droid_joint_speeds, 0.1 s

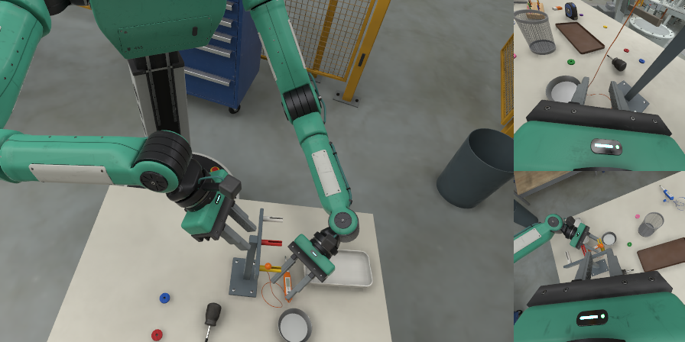R joints 73 29 -68 91 -110 62 8, 719 -24 1177, 41 51 -75, 77 -64 -2, 28. L joints 41 11 -26 48 92 -61 96, 765 70 929, 27 -88 -40, -95 -30 0, 40. Torso joints 796. Base. Camera 975 -173 1752, -53 31 -79, 41 91 9

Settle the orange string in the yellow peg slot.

[0.00, 0.00, 0.00, 0.00, 0.00, 0.00, 0.00, 0.75, -0.12, 0.29, 0.09, 0.39, 0.02, -0.17, 0.20, 0.64, 0.000, 0.000, 0.000, 0.00]
